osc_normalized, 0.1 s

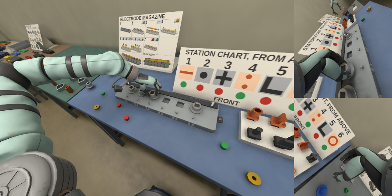R 564 -321 136, 0 0 -100, 98 21 0, 42, tips 13 12 104, 18 66 105, 3 66 106. L 514 233 49, 8 -8 -99, -49 86 -11, 23, tips 12 -21 104, 17 -56 105, 3 -57 106. Base. Head 30 32. Camera 237 45 386, 53 43 -73, 48 -86 -16

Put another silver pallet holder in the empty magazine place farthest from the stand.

[0.000, 0.000, 0.000, 0.000, 0.000, 0.000, -0.03, 0.000, 0.000, 0.000, 0.000, 0.000, 0.000, 0.000, 0.000, 0.000, 0.004, -0.002, -0.012, 0.035, 0.034, -0.001, 0.79, 0.000, 0.000, 0.000, 0.000, 0.000, 0.000, 0.000, 0.000, 0.000, 0.000, 0.000, 0.000, 0.000, 0.000]
